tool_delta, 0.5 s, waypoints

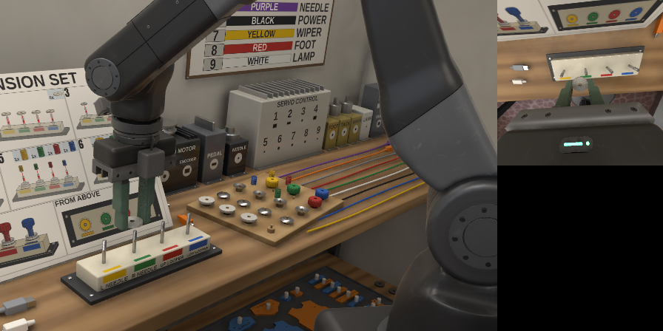R -125 389 793, 1 100 0, 68 -1 73, 29. Base. Camera 492, 4 34 94, 99 -11 0

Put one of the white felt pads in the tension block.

R506461509500500499487 B500500500
